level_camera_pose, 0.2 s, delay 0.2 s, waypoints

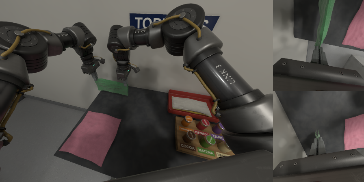R -71 396 448, 0 100 0, -26 0 -96, 3. L -285 396 507, 0 100 0, -26 0 -96, 3. Base. Head -9 46. Camera 568, 0 72 70, 100 0 0
R482599362500600500474500404003 L429599377500600500474500404003 B500500500 E500500

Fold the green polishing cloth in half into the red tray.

R480594353500600500476500403000 L427594368500600500476500403001 B500500501
